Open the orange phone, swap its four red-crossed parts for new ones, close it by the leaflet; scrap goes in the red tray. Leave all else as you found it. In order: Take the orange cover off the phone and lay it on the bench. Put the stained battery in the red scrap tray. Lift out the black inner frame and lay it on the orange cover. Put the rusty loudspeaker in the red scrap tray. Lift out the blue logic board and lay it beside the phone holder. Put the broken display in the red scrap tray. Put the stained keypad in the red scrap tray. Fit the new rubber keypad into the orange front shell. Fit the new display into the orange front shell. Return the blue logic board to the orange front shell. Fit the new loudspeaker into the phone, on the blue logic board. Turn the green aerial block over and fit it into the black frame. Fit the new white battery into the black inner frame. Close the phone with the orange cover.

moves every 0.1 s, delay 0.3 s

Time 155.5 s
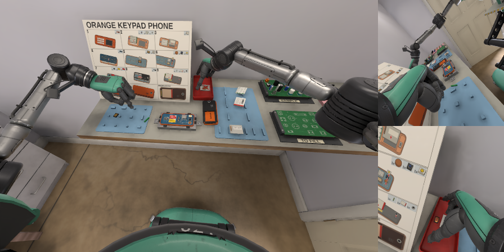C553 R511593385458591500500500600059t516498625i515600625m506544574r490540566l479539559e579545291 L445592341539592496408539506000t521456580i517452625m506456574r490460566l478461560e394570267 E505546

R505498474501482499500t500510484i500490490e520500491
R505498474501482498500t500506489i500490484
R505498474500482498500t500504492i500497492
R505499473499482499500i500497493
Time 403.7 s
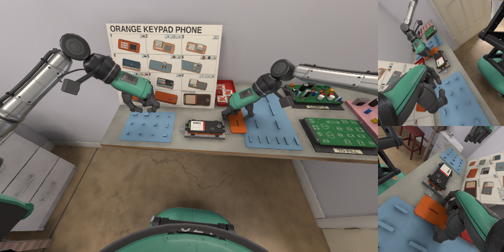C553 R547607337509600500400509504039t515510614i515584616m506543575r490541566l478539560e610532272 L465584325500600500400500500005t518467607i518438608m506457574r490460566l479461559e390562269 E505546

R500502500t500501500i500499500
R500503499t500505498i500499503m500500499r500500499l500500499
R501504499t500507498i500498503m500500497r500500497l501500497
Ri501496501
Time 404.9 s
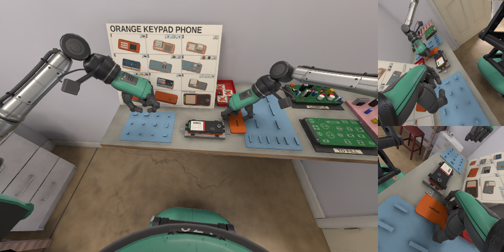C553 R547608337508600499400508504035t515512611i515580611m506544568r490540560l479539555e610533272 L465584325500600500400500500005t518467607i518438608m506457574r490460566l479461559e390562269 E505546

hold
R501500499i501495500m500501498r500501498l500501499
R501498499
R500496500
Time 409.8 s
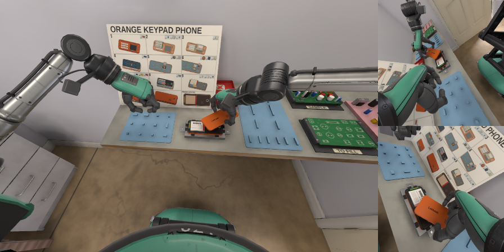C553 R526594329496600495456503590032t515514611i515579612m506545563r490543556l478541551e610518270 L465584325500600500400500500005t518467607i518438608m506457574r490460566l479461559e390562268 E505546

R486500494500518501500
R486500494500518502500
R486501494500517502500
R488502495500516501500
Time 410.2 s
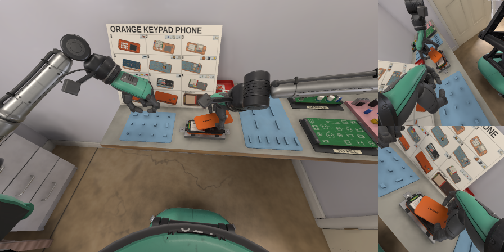C553 R520594326492600496483502598032t515514611i515579612m506545563r490543556l478541551e605519276 L465584326500600500400500500005t518467607i518438608m506457574r490460566l479461559e390562269 E505546

R492504497500511500500
R496506499
R499505499
R500503499499500500500
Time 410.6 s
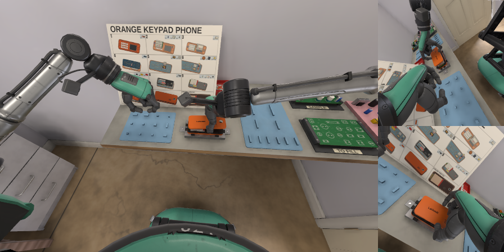C553 R515596325490599498505502600032t515514611i515579612m506545563r490543556l478541551e598520281 L465584326500600500400500500005t518467607i518438608m506457574r490460566l479461559e390562268 E505546

hold
hold
hold
hold
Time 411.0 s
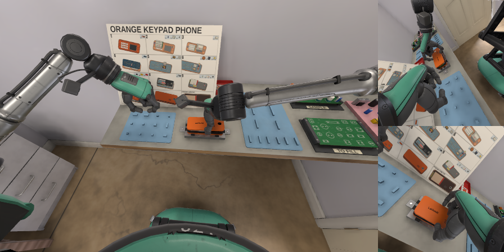C553 R514597324490599497505503600032t515514611i515579612m506545563r490543556l478541551e598521282 L465584326500600500400500500005t518467607i518438608m506457574r490460566l479461559e390562269 E505546

hold
R501502500500500502500
R502504500500500503500
hold
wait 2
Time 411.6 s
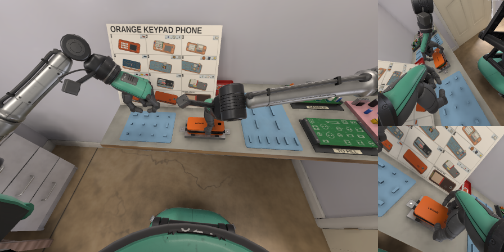C553 R515598324487599497505503600032t515514611i515579612m506545563r490543556l478541551e599522281 L465584326500600500400500500005t518467607i518438608m506457574r490460566l479461559e390562268 E505546

hold
R499502500
R499504500501500501500
R499505500
R500505499
R500505500
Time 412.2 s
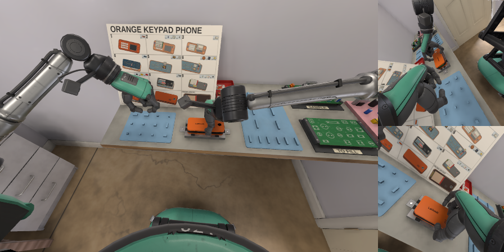C553 R514599324487599497505503600032t515514611i515579612m506545563r490543556l478541551e599523281 L465584326500600500400500500005t518467607i518438608m506457574r490460566l479461559e390562269 E505546

R500505500
R500500500
R500499499
hold
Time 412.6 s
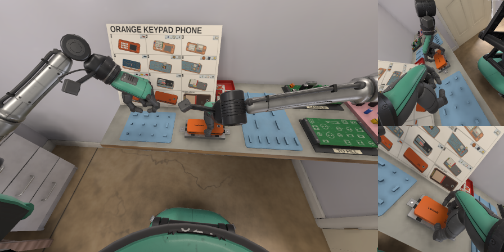C553 R514601325486599499505502600033t515514611i515578611m506545563r490543556l478541551e599524282 L465584326500600500400500500005t518467607i518438608m506457574r490460566l479461559e390562269 E505546

hold
hold
hold
hold
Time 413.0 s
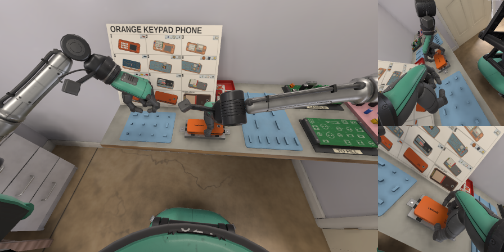C553 R514600324486599498505502600033t515514611i515579611m506545563r490543556l478541551e599524281 L465584325500600500400500500005t518467607i518438608m506457574r490460566l479461559e390562268 E505546

R500501500499500500500
R501502500499501499500
R501503499499501499500
R501504499
R500500500500500500500
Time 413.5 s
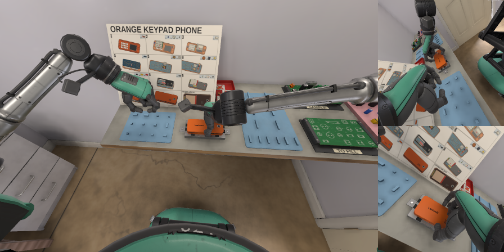C553 R514601325487599498506503600033t515514611i515578611m506545563r490543556l478541551e599524282 L465584326500600500400500500005t518467607i518438608m506457574r490460566l479461559e390562269 E505546

hold
R500500500
R500500499499500500500
hold
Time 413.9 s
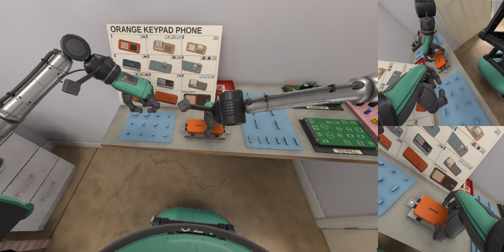C553 R514601325487599498506503600033t515514611i515578611m506545563r490543556l478541551e598524282 L465584326500600500400500500005t518467607i518438608m506457574r490460566l479461559e390562268 E505546

R500500500
hold
R501500500
R501500500499499500500
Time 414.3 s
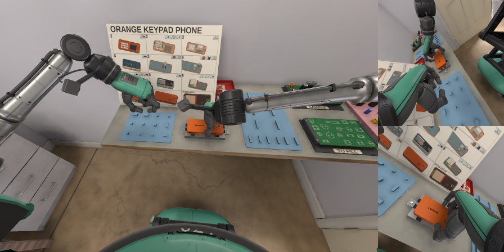C553 R514600324487599497506503600033t515514611i515579611m506545563r490543556l478541551e599524282 L465584326500600500400500500005t518467607i518438608m506457574r490460566l479461559e390562269 E505546

hold
R501500500500500500500
hold
hold
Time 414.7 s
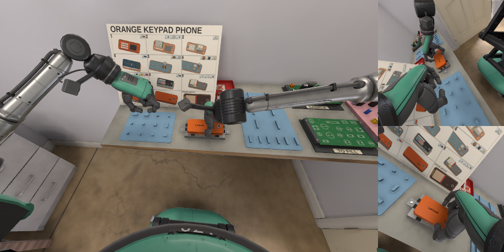C553 R515600324487599497505504600033t515514611i515579611m506545563r490543556l478541551e599524281 L465584326500600500400500500005t518467607i518438608m506457574r490460566l479461559e390562269 E505546

R500501500
R500504500
R500506500
R500508499
R500509499
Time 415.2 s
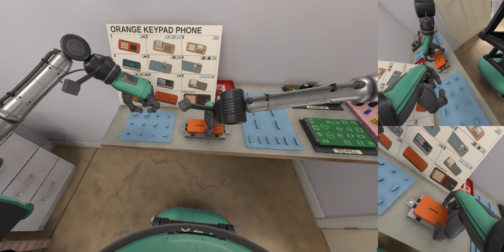C553 R515601325487599497505503600033t515514611i515578611m506545563r490543556l478541551e599524282 L465584326500600500400500500005t518467607i518438608m506457574r490460566l479461559e390562269 E505546

R500510499i500498500
R500510499
R501510499t500504500m500500501r500499501l501500501
R501510499
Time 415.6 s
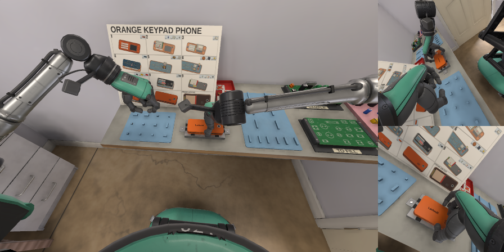C553 R515602325487599498505503600033t515513610i516578610m506545563r490543556l478541551e599525282 L465584326500600500400500500005t518467607i518438608m506457574r490460566l479461559e390562269 E505546

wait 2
R501506499m500500501r499500501
R501503499t500503501i500498501r500500501
R501502499t500501500i500499500r501500500
Rt500499500i500500501m500500499r500500499
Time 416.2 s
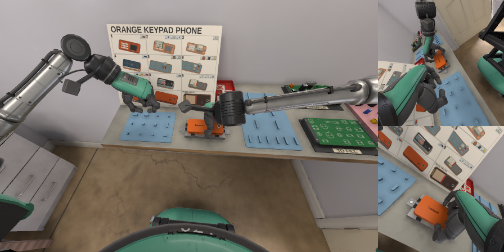C553 R515601325487599498505503600033t515513610i516579609m506545565r490542558l479541552e599525282 L465584326500600500400500500005t518467607i518438608m506457574r490460566l479461559e390562269 E505546

Rt499498502i500501502m500500499r500500499
Rt499498503i500502504
Rt499497505i500503506
Rt499497506i499504508
Ri499503506
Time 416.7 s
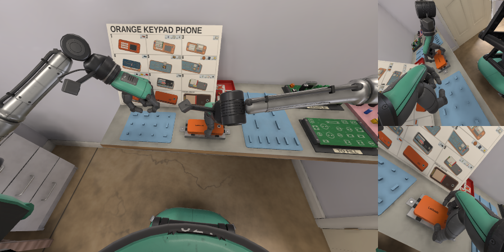C553 R515602324487599497505503600037t515511612i516581612m506545564r490542557l479541552e599525281 L465584326500600500400500500005t518467607i518438608m506457574r490460566l479461559e390562269 E505546

Rt501498502i500502504m500500501
Ri500501501m500499505r500499502l500500502
R500499500m500499507r500497504l500500503
R501495501i500500499m500499507r500498506l500499504
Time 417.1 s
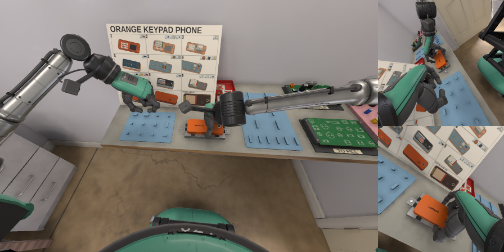C553 R515602324487599497505504600041t514508618i515585619m506545564r490542557l479541552e599525281 L465584326500600500400500500005t518467607i518438608m506457574r490460566l479461559e390562268 E505546

R502489500m500500505l501498505
R507482500m500500503r499501503
R513477499500499500500i500501500r500500502l500499503
R525476497500495499500m500500501r500500502e525486476
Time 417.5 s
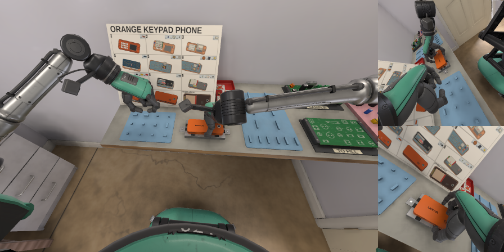C553 R516599324487599497505504600042t515508617i515585619m506543573r491540563l479540557e600524281 L465584325500600500400500500005t518467607i518438608m506457574r490460566l479461559e390562268 E505546

R536478496501490498500e531489466
R544482495501486497500e537496456
R548487494501484496500e537501450
R550489493501483496500e534506446
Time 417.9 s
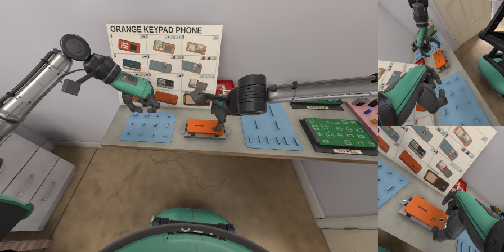C553 R528589323489599497495502600042t515508617i515586619m506543574r490540565l479539559e610519271 L465584325500600500400500500005t518467607i518438608m506457574r490460566l479461559e390562268 E505546

R549489493501483496500e528510447
R545490494501484496500e521513452
R540491495501486496500e513513461
R529493497501489497500e508509472
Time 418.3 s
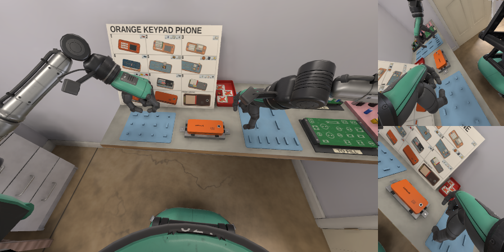C553 R547585321495600498474501597042t515508617i515586619m506543574r490540566l479539560e624522248 L465584326500600500400500500005t518467607i518438608m506457574r490460566l479461559e390562269 E505546

R519496498501493498500e504506483
R510498499500496499500e502502492
R505499499
hold
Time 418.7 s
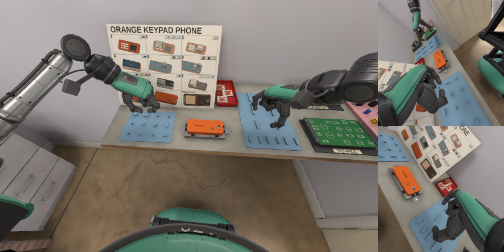C553 R561582320500600499459500591042t515508617i515586619m506543574r490540566l479539560e628527235 L465584326500600500400500500005t518467607i518438608m506457574r490460566l479461559e390562269 E505546

R500500500
hold
hold
hold
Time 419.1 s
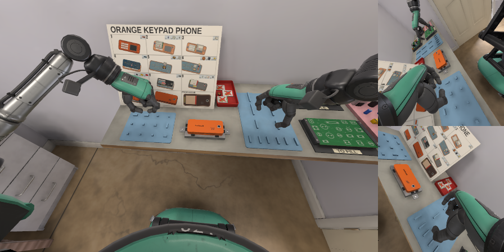C553 R562582319500600499458501591042t515508617i515586619m506543574r490540566l479539560e628527234 L465584326500600500400500500005t518467607i518438608m506457574r490460566l479461559e390562269 E505546

hold
hold
hold
hold
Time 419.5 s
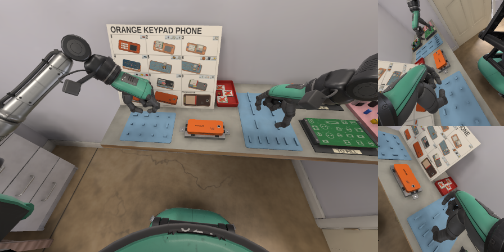C553 R562582319500600499458501591042t515508617i515586619m506543574r490540566l479539560e628527234 L465584326500600500400500500005t518467607i518438608m506457574r490460566l479461559e390562269 E505546

hold
hold
hold
hold
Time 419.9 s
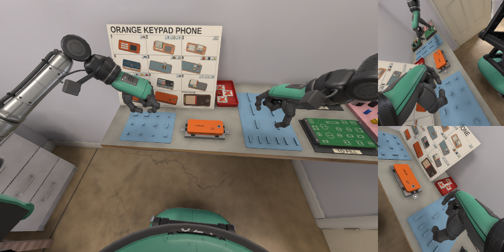C553 R562582319500600499458501591042t515508617i515586619m506543574r490540566l479539560e628527234 L465584326500600500400500500005t518467607i518438608m506457574r490460566l479461559e390562269 E505546

done
